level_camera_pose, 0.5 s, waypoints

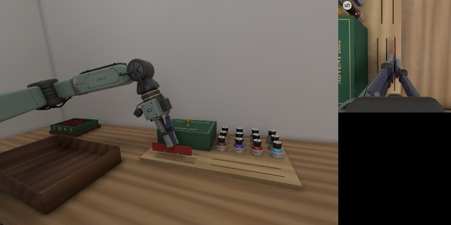R -10 215 503, 31 94 -13, -40 0 -92, 2. Base. Camera 293, -1 23 97, 100 6 0
R497554376531594487460500408002 B500500500

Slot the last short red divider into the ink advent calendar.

R476541393533594490472500404000
